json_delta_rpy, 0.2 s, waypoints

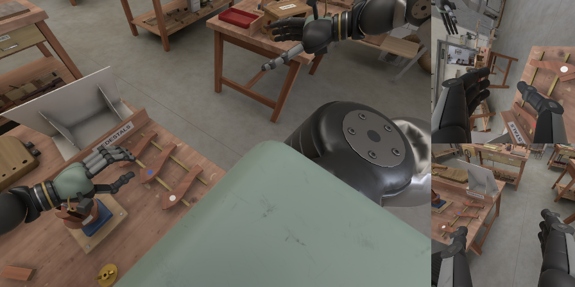R 343 -540 1224, 82 29 -50, 42 -89 17, 126, tips 0 -75 145, 23 74 147, 0 74 147, -23 74 147. L 423 -46 1071, -7 -92 -38, -23 39 -89, 48, tips 0 35 145, 23 -32 147, 0 -32 147, -23 -32 147. Base. Head -46 56. Camera 101 -53 1506, 38 -40 -83, -72 -69 0

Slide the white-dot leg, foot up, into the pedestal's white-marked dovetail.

{"right": {"position": {"x": 0.2, "y": -0.1, "z": -0.2}, "rotation": {"roll": -0.1, "pitch": 0.0, "yaw": 0.0}}, "left": {"position": {"x": -5.1, "y": -7.7, "z": -16.4}, "rotation": {"roll": 3.8, "pitch": -6.2, "yaw": -5.7}, "thumb": {"thumb_x": 0.0, "thumb_y": -0.5, "thumb_z": 0.1}, "index": {"index_x": 0.0, "index_y": -0.4, "index_z": 0.1}, "middle": {"middle_x": 0.0, "middle_y": -0.4, "middle_z": 0.1}, "ring": {"ring_x": 0.0, "ring_y": -0.4, "ring_z": 0.1}}}
